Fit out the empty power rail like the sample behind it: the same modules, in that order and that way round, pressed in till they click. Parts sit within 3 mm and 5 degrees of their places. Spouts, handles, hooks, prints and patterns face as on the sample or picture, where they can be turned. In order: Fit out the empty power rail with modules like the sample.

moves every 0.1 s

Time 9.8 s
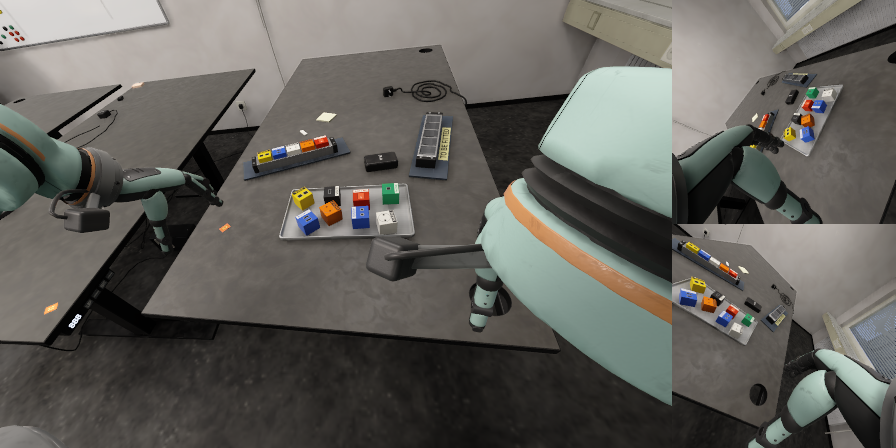C547 R525562285500600500542500591081t513490603i518589604m503590605e588507247 L435568317500600500458500409081t513510603i518411604m503410605e366550260

R500499499 L500498499
B501498501
B503493504
R502498498 L502498498 B507486508
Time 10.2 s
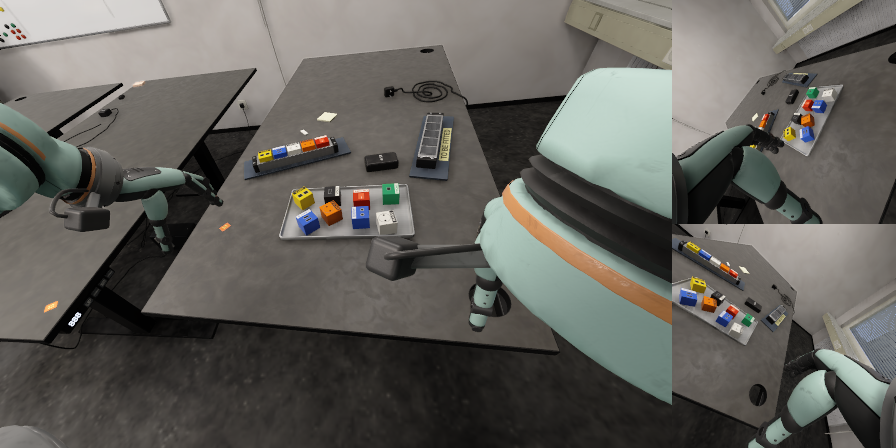C547 R526562285500600500542500591081t513490603i518589604m503590605e588507247 L436568317500600500458500409081t513510603i518411604m503410605e366550261

B511479512
B514472516
B516466520
B519460523
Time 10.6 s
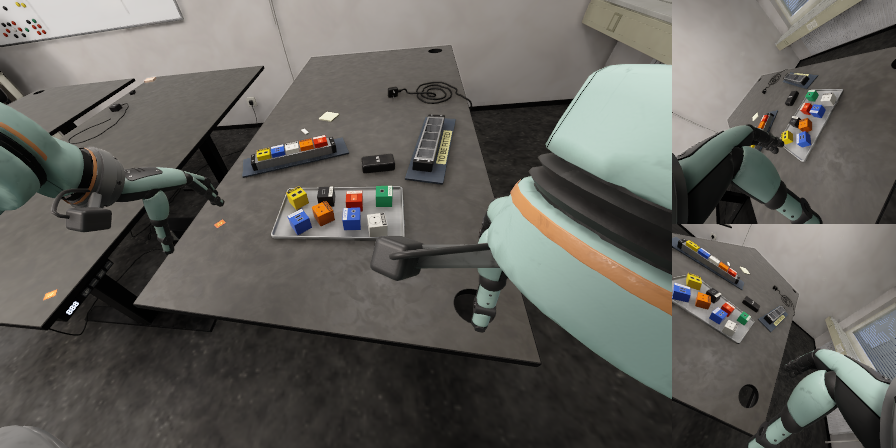C547 R526562285500600500542500591081t513490603i518589604m503590605e587507246 L436568317500600500458500409081t513510603i518411604m503410605e364550262

B523455526
R501499499 B525451529
B527447531
B529444532
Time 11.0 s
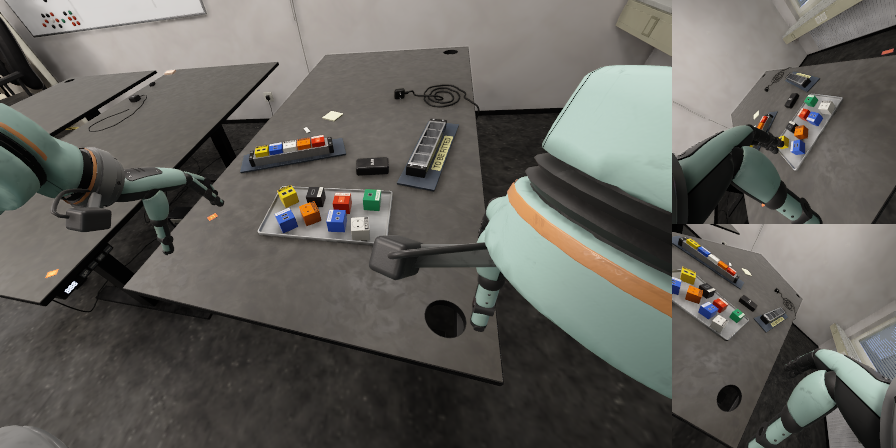C547 R526562285500600500542500591081t513490603i518589604m503590605e586507246 L436568317500600500458500409081t513510603i518411604m503410605e363550262

B530441534
B531439536
B532438536
B532438536
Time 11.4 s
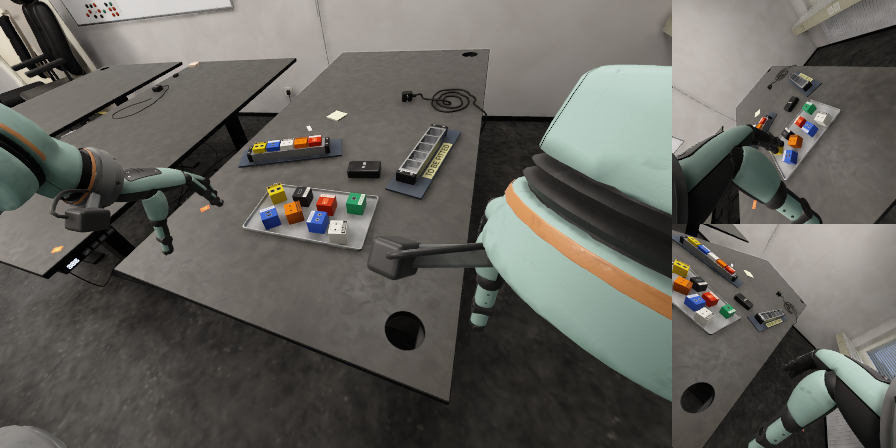C547 R525562285500600500542500591081t513490603i518589604m503590605e585507246 L436568317500600500458500409081t513510603i518411604m503410605e363550263

B531439536
B531440535
B530442534
B528445532
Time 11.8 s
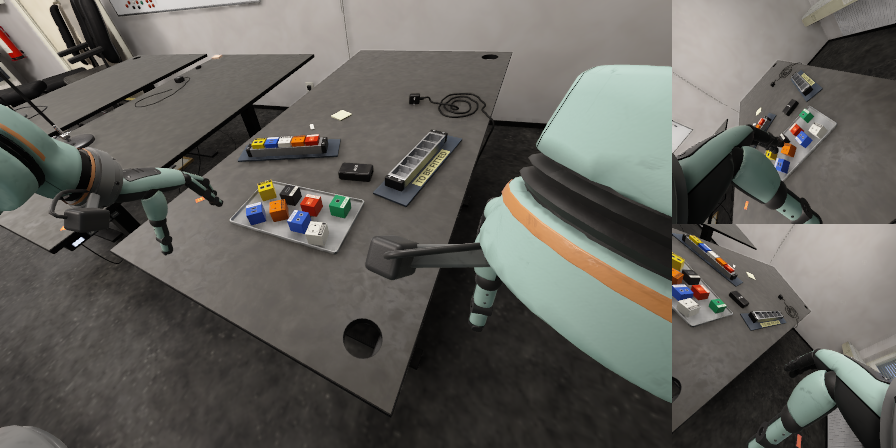C547 R525562285500600500542500591081t513490603i518589604m503590605e585507246 L435568317500600500458500409081t513510603i518411604m503410605e363550262

B526448530
B524452528
B522458525
B519463521
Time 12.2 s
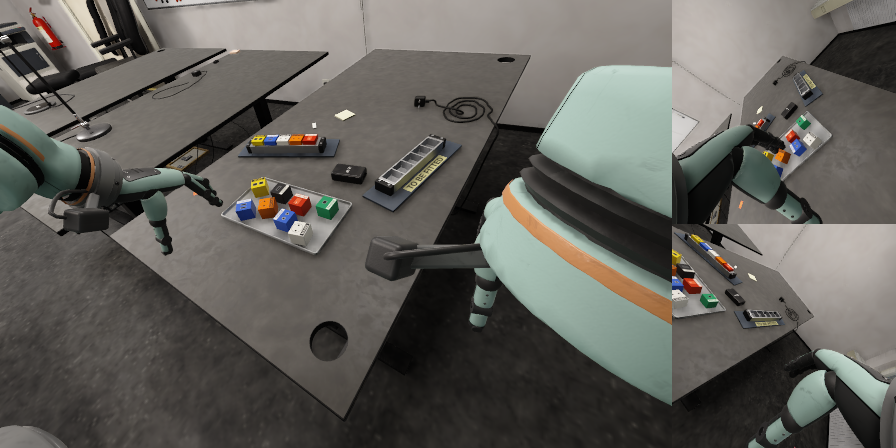C547 R525562285500600500542500591081t513490603i518589604m503590605e585507246 L435567317500600500458500409081t513510603i518411604m503410605e363550262

B515469518
B512475514
B509482510
B505489507
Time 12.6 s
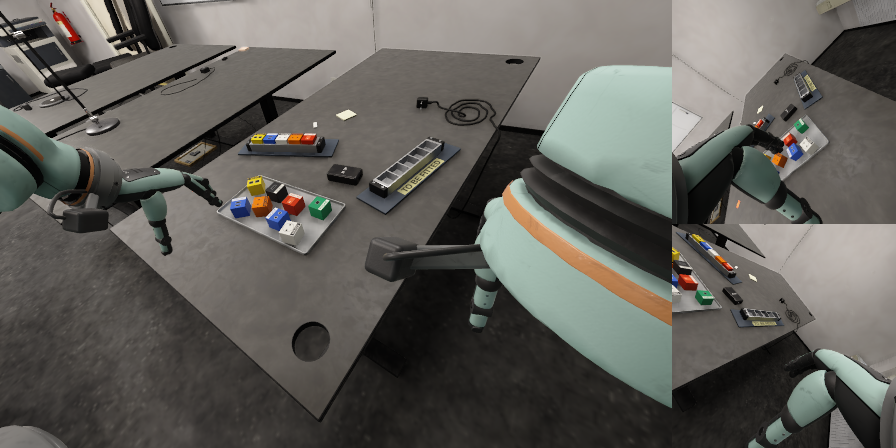C547 R525562285500600500542500591081t513490603i518589604m503590605e586507247 L435567316500600500458500409081t513510603i518411604m503410605e364550261

B502495503
B503497503
B506494507
B511488513
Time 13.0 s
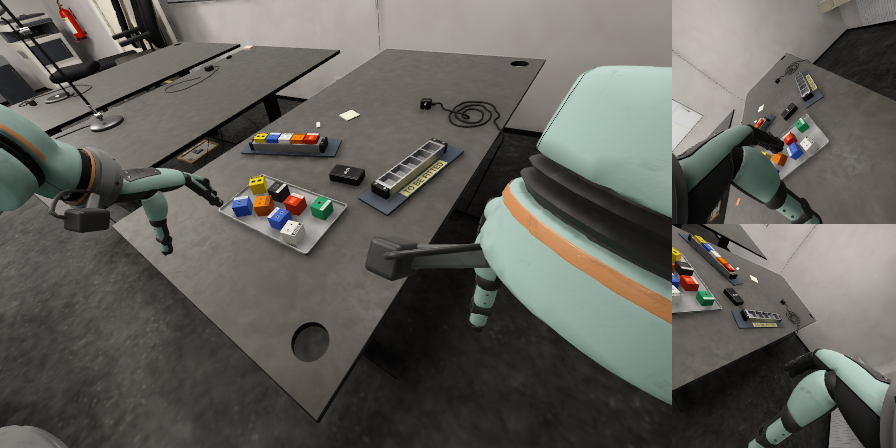C547 R526562285500600500542500591081t513490603i518589604m503590605e589507247 L436568317500600500458500409081t513510603i518411604m503410605e366550261

B516482518
B521478523
B525474527
B529469532
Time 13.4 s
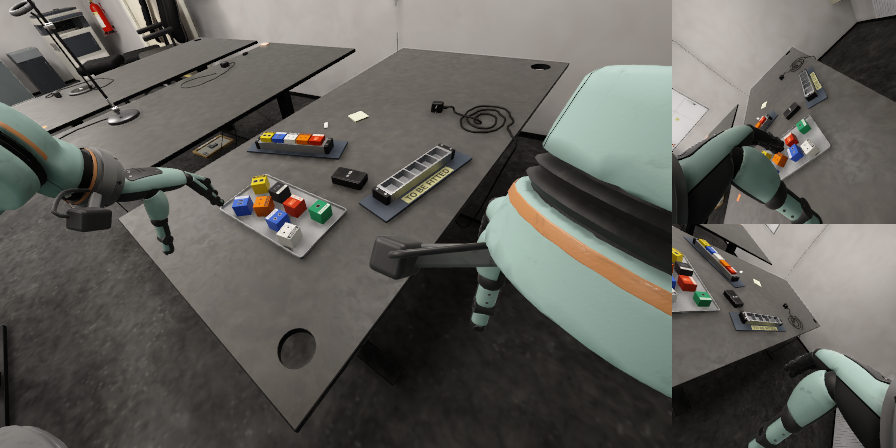C547 R526562285500600500542500591081t513490603i518589604m503590605e587508245 L436568317500600500458500409081t513510603i518411604m503410605e365550262

B533465536
B537462540
B540459543
B543457546
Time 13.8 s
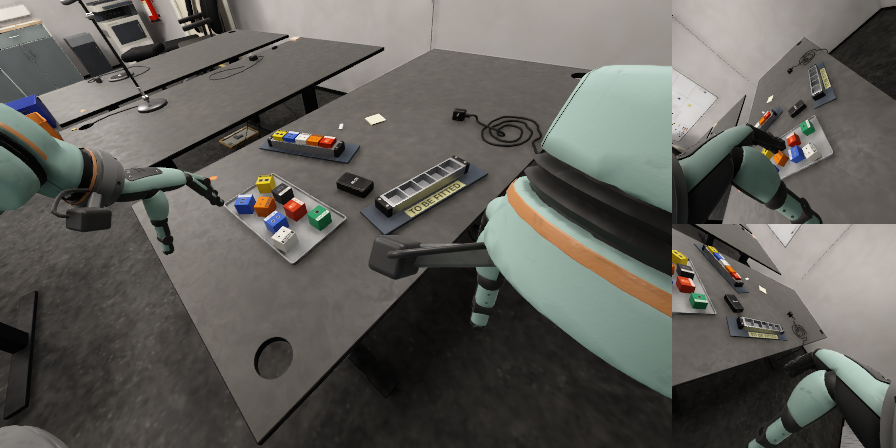C547 R526562285500600500542500591081t513490603i518589604m503590605e586508244 L436568317500600500458500409081t513510603i518411604m503410605e364550262

B545454549
B547452551
B549451552
B550450553
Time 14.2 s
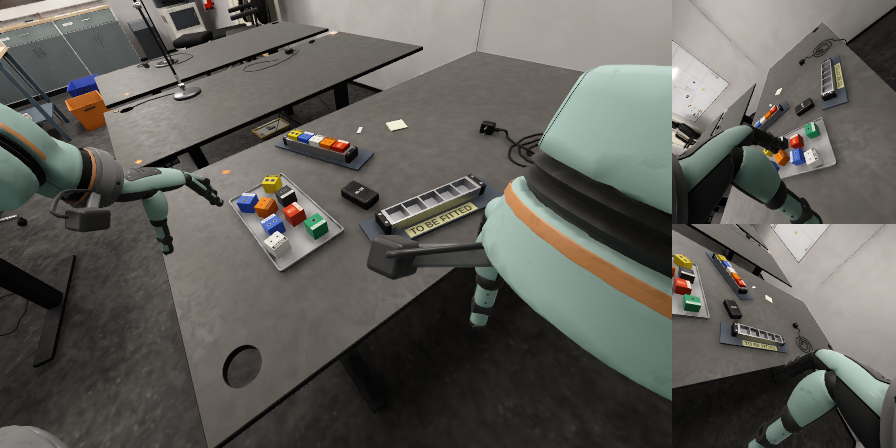C547 R525562285500600500542500591081t513490603i518589604m503590605e585507244 L436568317500600500458500409081t513510603i518411604m503410605e363550262

B550450554
B550450554
B549450553
B548451552
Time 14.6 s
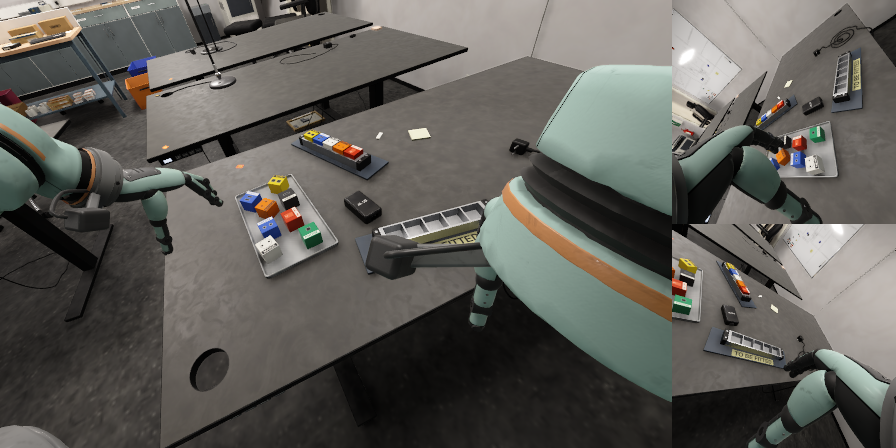C547 R525562285500600500542500591081t513490603i518589604m503590605e585507244 L435568317500600500458500409081t513510603i518411604m503410605e363550262

B547453550
B545455548
B543457546
B540459543
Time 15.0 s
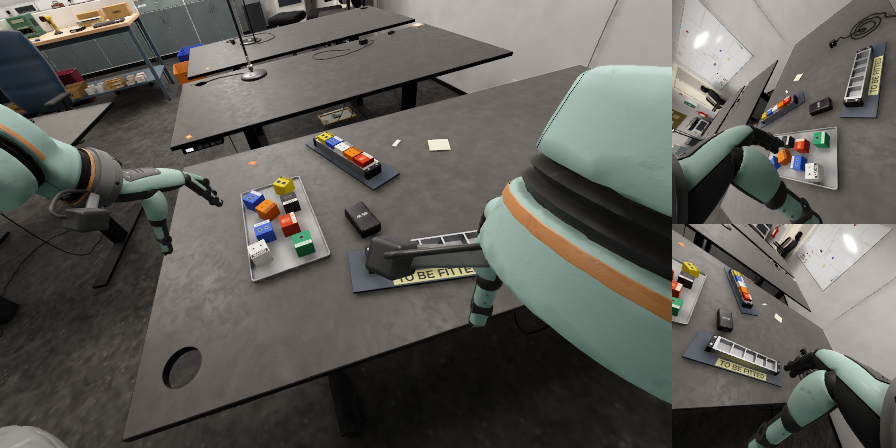C547 R525562285500600500542500591081t513490603i518589604m503590605e585507244 L435568317500600500458500409081t513510603i518411604m503410605e363550261

B536462539
B532466535
B529470531
B524475527
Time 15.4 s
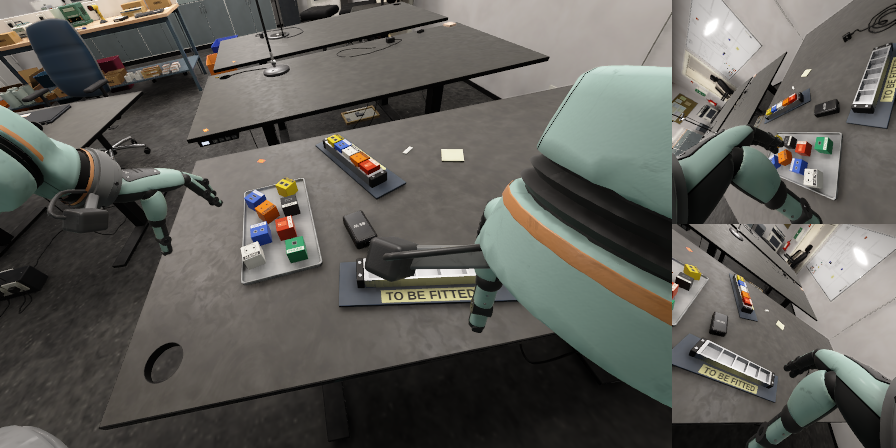C547 R525562285500600500542500591081t513490603i518589604m503590605e586507245 L435568316500600500458500409081t513510603i518411604m503410605e364550261

B520479522
B516484517
B511488512
B506493507
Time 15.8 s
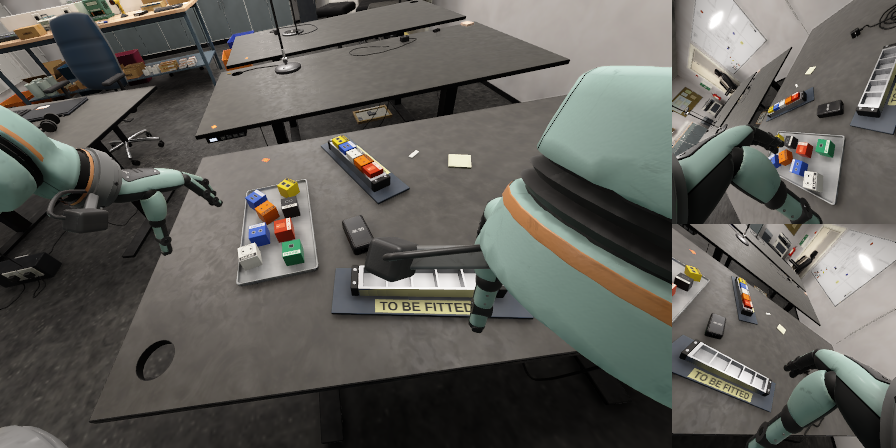C547 R525562284500600499542501591081t513490603i518589604m503590605e587507246 L435568316500600500458500409081t513510603i518411604m503410605e365550260

hold
hold
hold
hold
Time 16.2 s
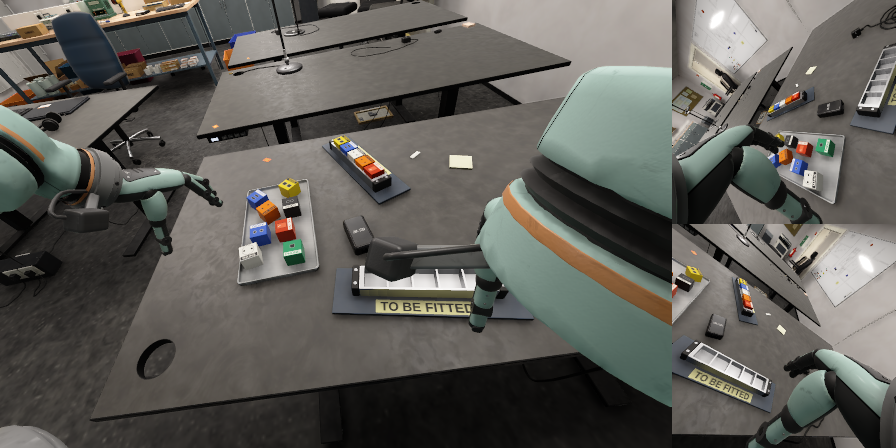C547 R525562285500600500542500591081t513490603i518589604m503590605e588507247 L435568317500600500458500409081t513510603i518411604m503410605e366550260

hold
hold
hold
hold
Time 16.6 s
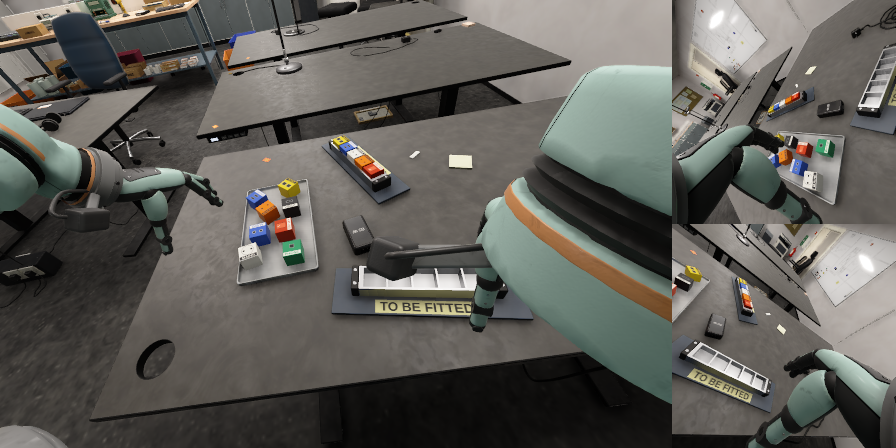C547 R525562285500600500542500591081t513490603i518589604m503590605e588507247 L435568317500600500458500409081t513510603i518411604m503410605e366550261

R510499500 L498498509500504500500t500499500i500501500m500502500
R521499501 L497498521500508500500t500493501i500507501m500507500
R533499502 L497500531500513500500t500489501i500512501m500512500
R542499502 L495503538501516500500t500492501i500507501m500511500
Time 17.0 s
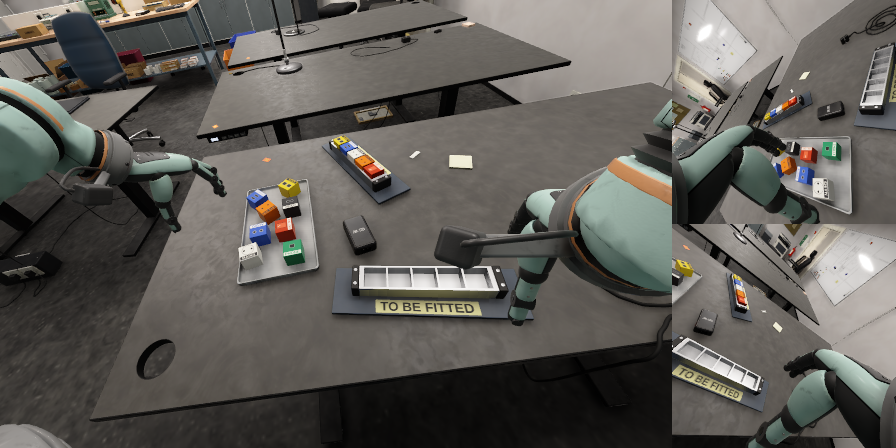C547 R536562286500600500542500591081t513490603i518589604m503590605e595509242 L434568328500600499445499417070t513502604i518420605m504419605e367550264

R547499501 L495515536501517500500t500494500i500505500m500505500
R549498500 L495529528501518500500t500496500
R550498499 L496539519501518500500t500484500i500511500m500504500
R550498498 L498544512501518500500t500498500i500501500m500501500
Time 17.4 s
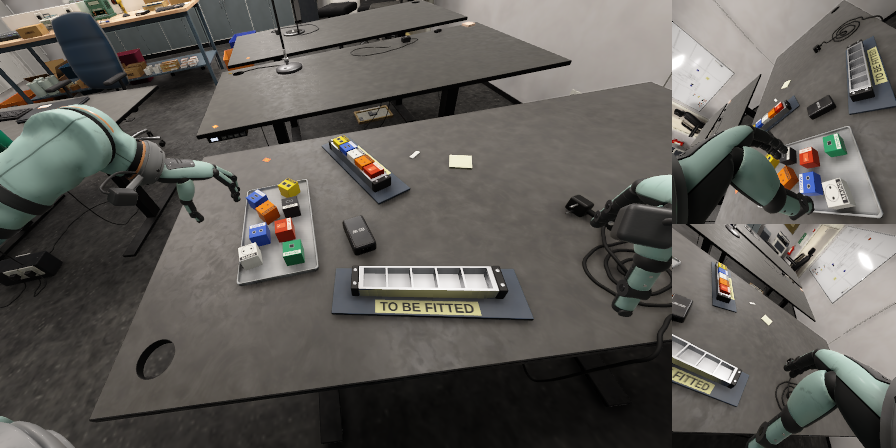C547 R558562286499600500542501591081t513490603i518589604m503590605e609514225 L432583339500600499424500435055t513493605i518427606m504424605e369552269

R550499497 L499545506501518500500t500501500m500501500
R550501496 L499545503501518500500i500496500
R549505495 L500542502501517500500
R547509495 L500538501500516500500
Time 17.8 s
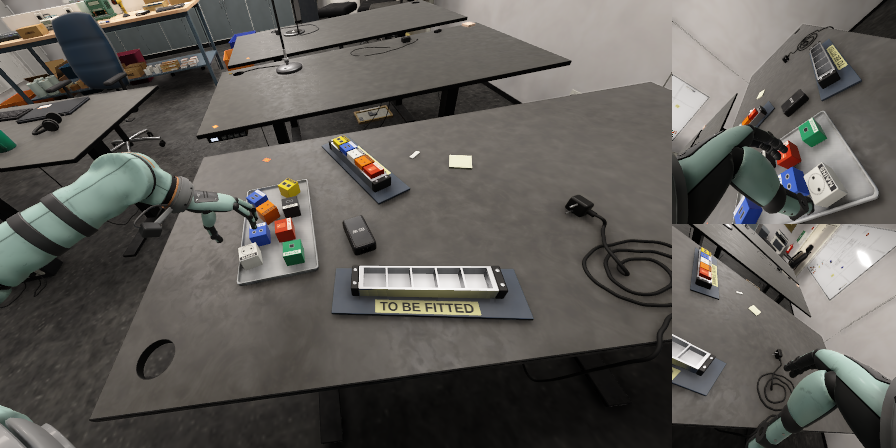C547 R579564285499600500542501591081t513490603i518589604m503590605e618520208 L432603342500600500410500457060t513497605i518424606m504424605e370560272

R543518494 L500529499500512500500
R537526494 L500520498501508500500
R526530494 L500509498
R515531496 L500501499500501501500
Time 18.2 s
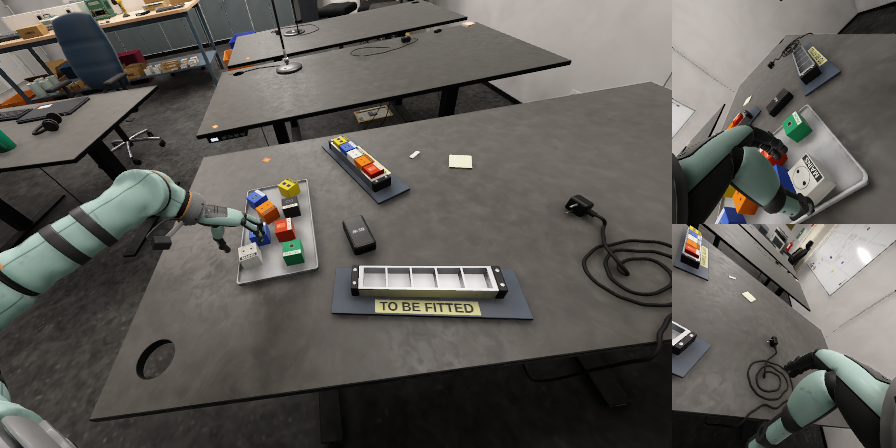C547 R594576284500600500542501591081t513490603i518589604m503590605e620526197 L431611342500600500406500467061t513497605i518424606m504424605e371566273

R507525498
R502516499 L500498499500500500500
R500508499
hold
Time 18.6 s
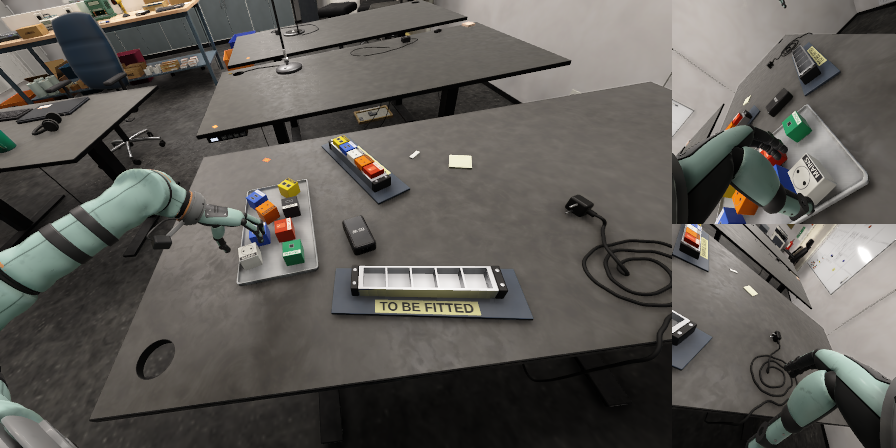C547 R595583283500600500542500591081t513490603i518589604m503590605e621528197 L432611342500600500406500467061t513497605i518424606m504424605e372566274

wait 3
R500498498
R500497498 L499497498
hold
hold
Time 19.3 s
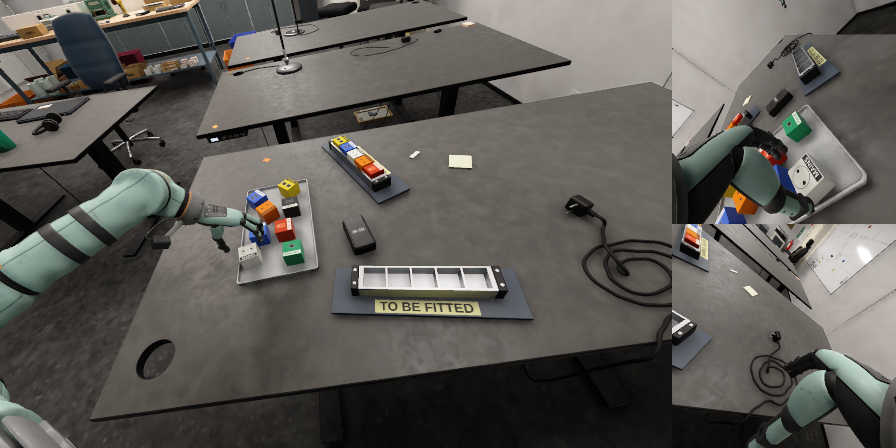C547 R595582283500600500542500591081t513490603i518589604m503590605e621528196 L431610341500600500406500467061t513497605i518424606m504424605e371565273

L500498499
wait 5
L501503496t500496500i500504500m500505500
L502509493
L502511495t500496500m500505500
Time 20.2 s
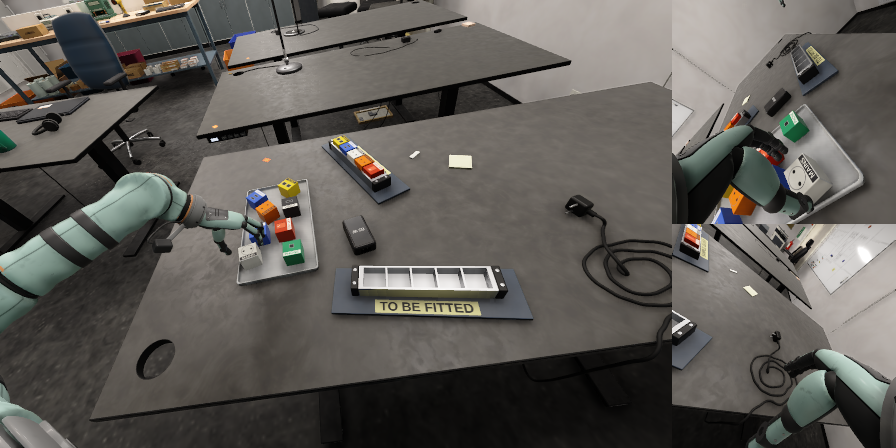C547 R595582283500600500542500591081t513490603i518589604m503590605e621528196 L432612340500600500406500467055t513494605i518426606m504427605e371567273

L501511498t500496500i500504500m500505500
L500508499t500496500m500505500
L500504498t500496500i500504500m500505500
L500501498t500496500i500504500m500505500
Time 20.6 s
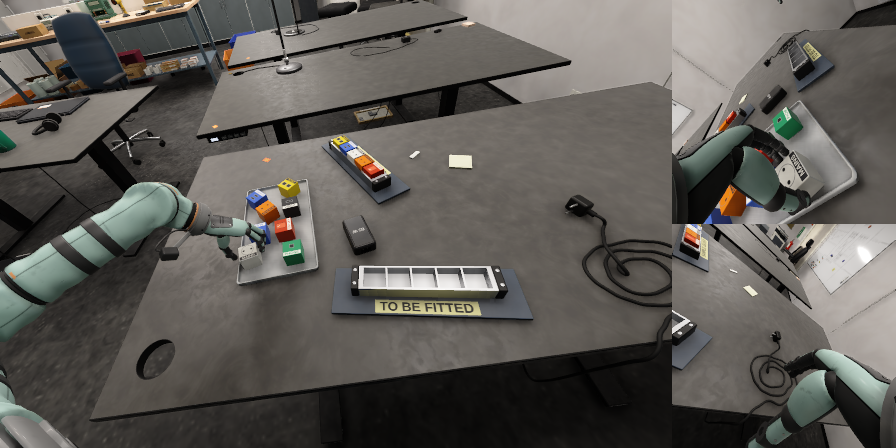C547 R595582283500600500542500591081t513490603i518589604m503590605e621528196 L432617340500600500406500467046t513490605i518430606m504433605e372569272

Lt500496500i500504500m500505500
Lt500496500i500505500m500505500
Lt500496500i500505500m500501500
Lt500501500i500506500
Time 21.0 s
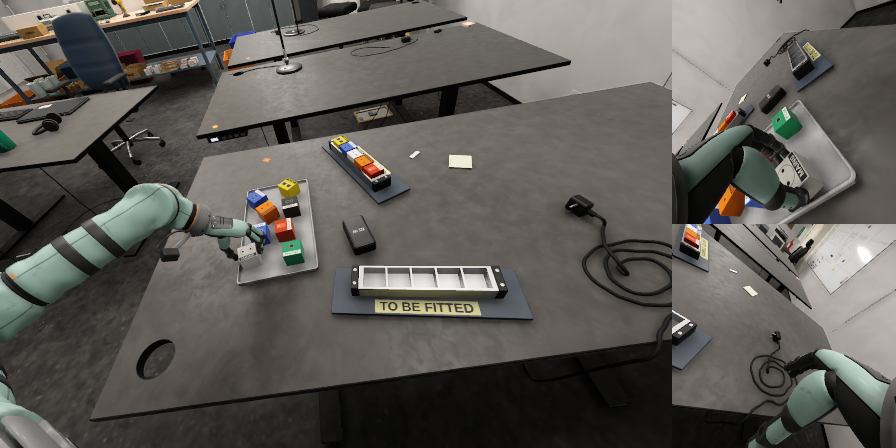C547 R595582283500600500542500591081t513490603i518589604m503590605e621528197 L432617340500600500406500467040t513488605i518435606m504436606e372569272

Li500503500
Lt500489499i500507499m500505499
Lt502476495i500513497m500508498
Lt503467491i499518495m500511497
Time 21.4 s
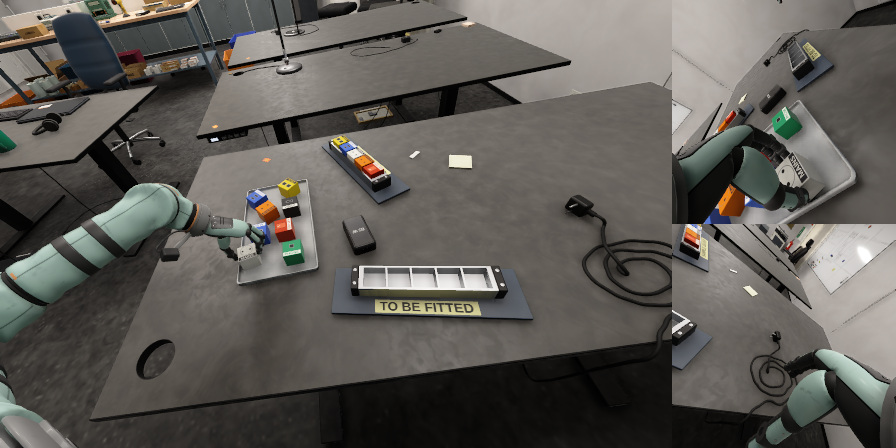C547 R595582283500600500542500591081t513490603i518589604m503590605e621528197 L432617340500600500406500467037t513487605i518438606m504437605e372569272

Lt503469491i499518495
L500497499t502469491i499520494m500512497
L500493499
L500487499t502469490
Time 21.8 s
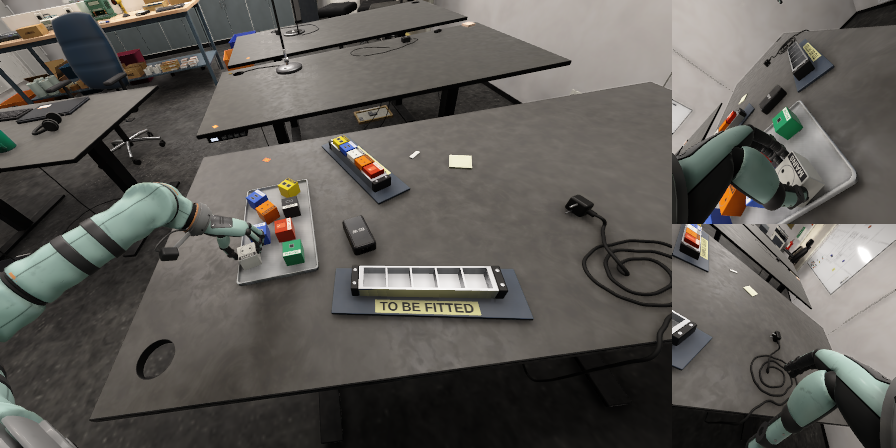C547 R595582283500600500542500591081t513490603i518589604m503590605e621528196 L432616340500600500406500467036t513486605i517438605m503438605e372569272

L500480499
L502474498
L511466496500502500500
L522462494500505500500
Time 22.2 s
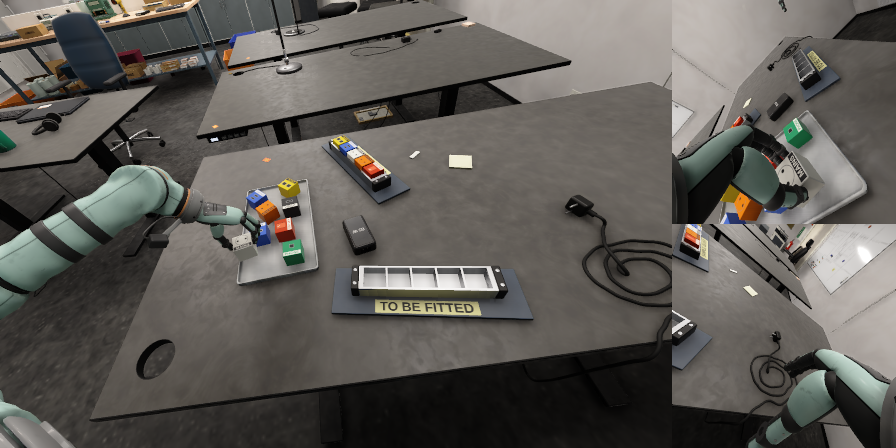C547 R595582283500600500542500591081t513490603i518589604m503590605e621528196 L434605339500600500405500468036t513486605i517438605m503438606e371562274

L534469490500506500500
L543480488500506500500
L548488487500506499500e515488525
L549493486500506499500e519497528
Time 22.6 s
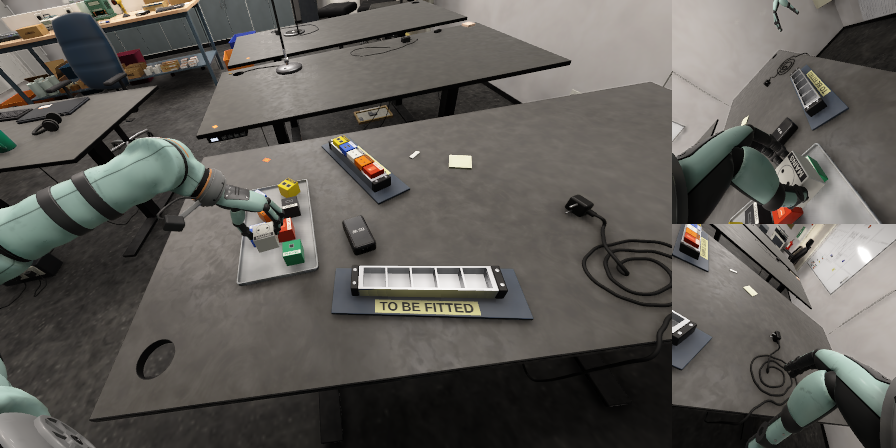C547 R595582283500600500542500591081t513490603i518589604m503590605e621528197 L452596335499600500403499477036t513486605i517438605m503438606e375554282

L550496486500506499500e522508530
L550497485500506499500e525519531
L551499485500507499500
L551499486500507499500
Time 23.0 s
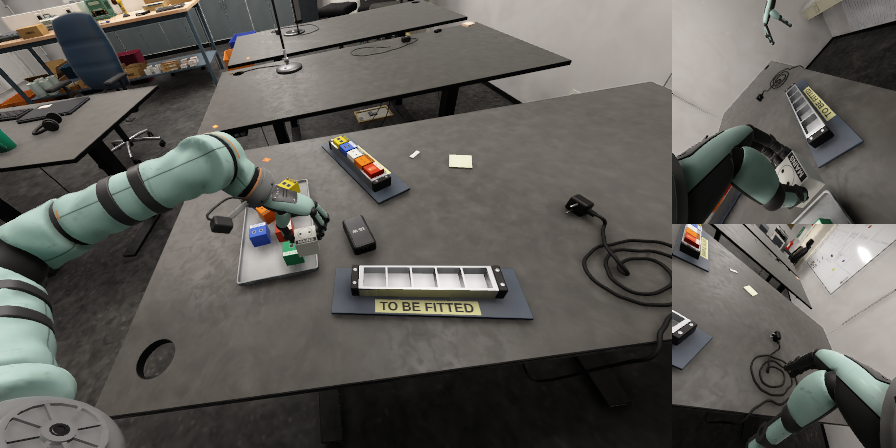C547 R595582283500600500542500591081t513490603i518589604m503590605e621528196 L473596329499600500401499486036t513486605i517438605m503438606e386559296

L551498486500506499500
L551498486500506499500
L551498486501506499500
L551499486501506499500
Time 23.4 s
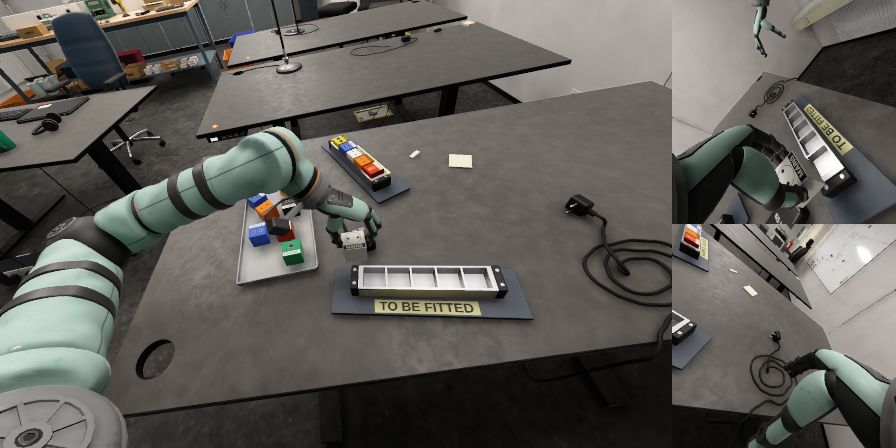C547 R595582283500600500542500591081t513490603i518589604m503590605e621528196 L496596324499600500400499495036t513486605i517438605m503438606e403567308

L550500485500506499500
L549503486500506499500
L543506488500506499500
L535509490500505499500
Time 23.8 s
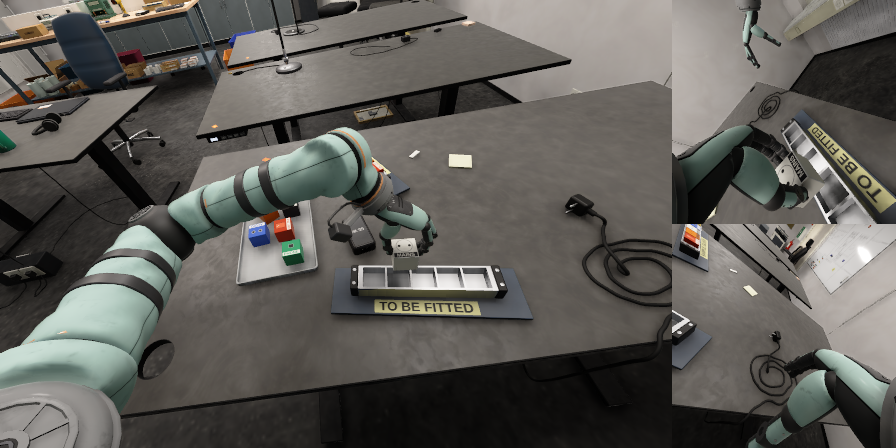C547 R595582283500600500542500591081t513490603i518589604m503590605e621528196 L516598319499600500400499504036t513486605i517438605m503438606e423572315

L522511493501503499500e525515500
R499498499 L511511495501502500500
L504506497
L500501499500501499500
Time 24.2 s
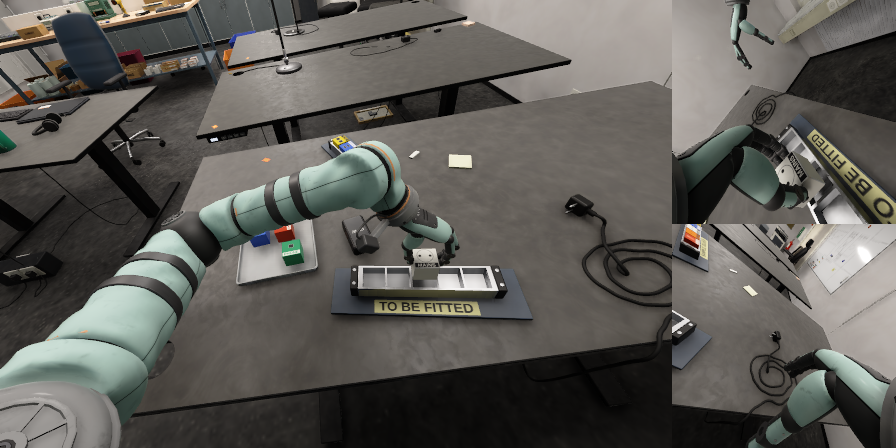C547 R595582283500600500542500591081t513490603i518589604m503590605e621528196 L523602317499600500400499508036t513486605i517438605m503438606e430576315

hold
hold
hold
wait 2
L501498497502501498500
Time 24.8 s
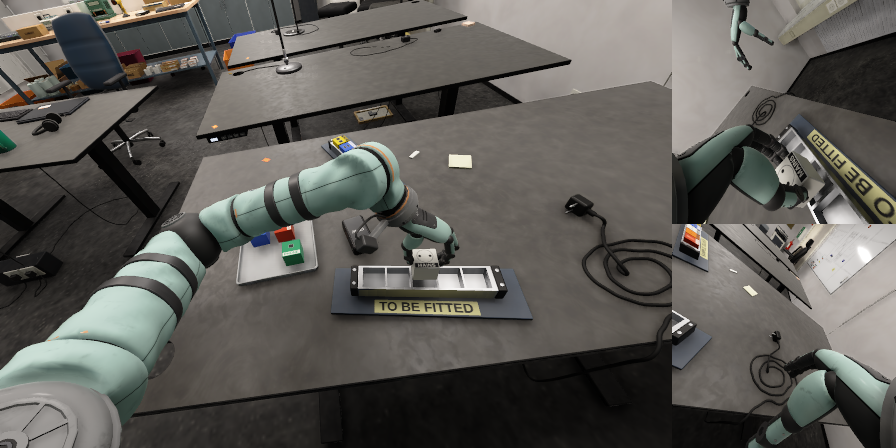C547 R595582283500600500542500591081t513490603i518589604m503590605e621528196 L523602317500600500400500509036t513486605i517438605m503438606e429577315

L501499496505502495500
L500502497505502495500
L498505498504501496500
L498507498503500495500
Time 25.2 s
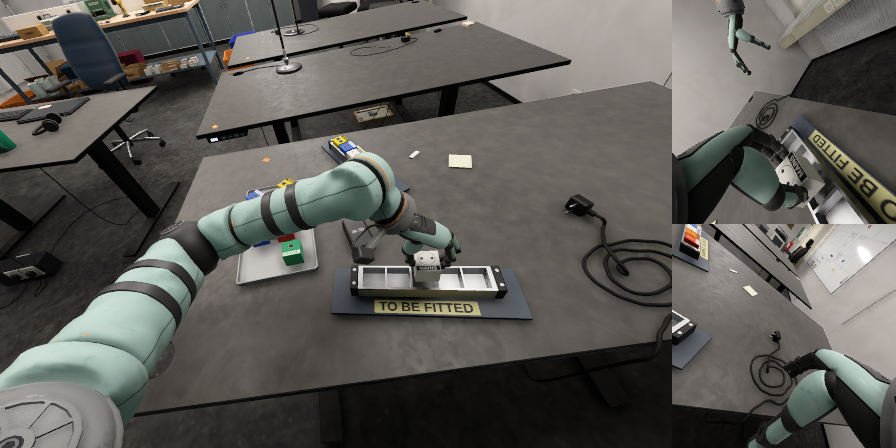C547 R595582283500600500542500591081t513490603i518589604m503590605e621528196 L524604316507600507401506511036t513486605i517438605m503438606e427580313

L498507498503500495500
L499505498502500497500
L499503499
L497501497
